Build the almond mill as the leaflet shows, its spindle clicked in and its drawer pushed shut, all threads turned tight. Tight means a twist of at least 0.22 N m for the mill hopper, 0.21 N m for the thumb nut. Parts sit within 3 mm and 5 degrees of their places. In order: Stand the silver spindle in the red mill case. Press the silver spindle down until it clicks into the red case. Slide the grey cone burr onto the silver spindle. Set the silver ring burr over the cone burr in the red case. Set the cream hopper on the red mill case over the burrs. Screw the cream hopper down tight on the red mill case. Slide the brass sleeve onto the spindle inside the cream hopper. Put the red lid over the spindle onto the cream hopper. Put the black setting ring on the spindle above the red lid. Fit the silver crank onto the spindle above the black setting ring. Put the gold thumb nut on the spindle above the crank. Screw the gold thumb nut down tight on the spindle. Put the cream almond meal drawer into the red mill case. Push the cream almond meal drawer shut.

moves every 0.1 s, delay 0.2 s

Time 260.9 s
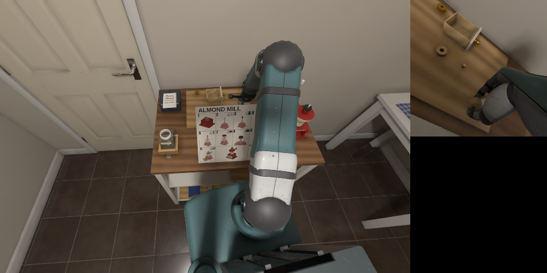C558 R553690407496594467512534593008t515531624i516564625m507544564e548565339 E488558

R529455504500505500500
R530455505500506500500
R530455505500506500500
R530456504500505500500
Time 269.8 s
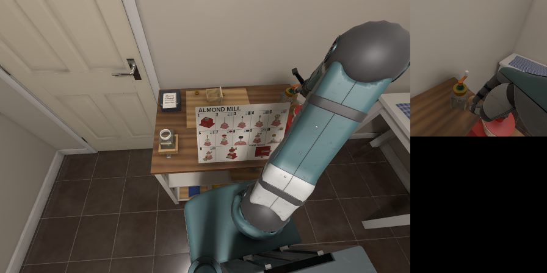C558 R609650400479588542589499545000t516537623i516557625m506543573e563542309 E488558

R497505501491487492500t500499501
R498506502491487492500
R499506502491487492500
R499507502492487492500
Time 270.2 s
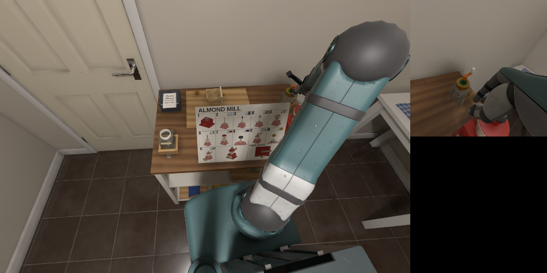C558 R608652400484595526578496562003t515534624i516559625m506544575e564543311 E488558

R499507502492487492500
R498507502492487493500
R498508501492487493500
R499510501492486493500
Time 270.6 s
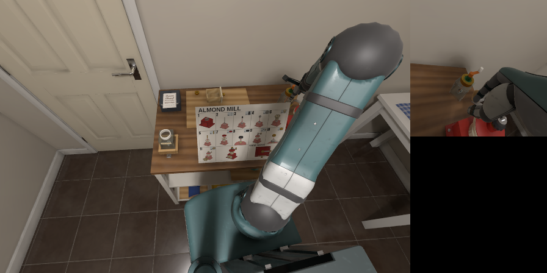C558 R608655400492599511563497577002t515534624i516559625m506544575e564545313 E488558

R500510502493487493500
R504506505496493496500
R509502507
R511500509
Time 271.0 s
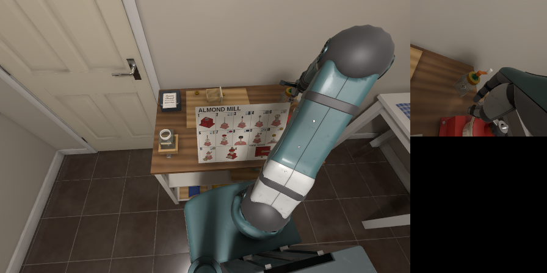C558 R608659400500600501549500587002t515534624i516559625m506544575e565547316 E488558

R511501509500501500500
R512500509500501500500
R512500508500501500500t500501500
R512499508500501500500
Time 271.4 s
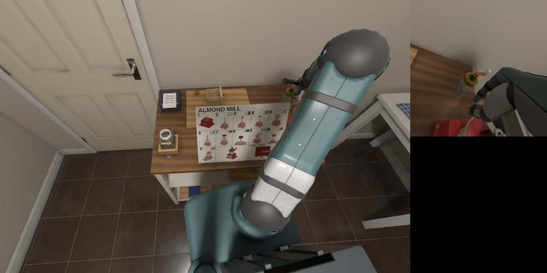C558 R613659405500600500550500587002t515534624i516559625m506544575e568551319 E488558

R513499507500502500500
R514500505
R514500504500502500500
R515500503500502500500
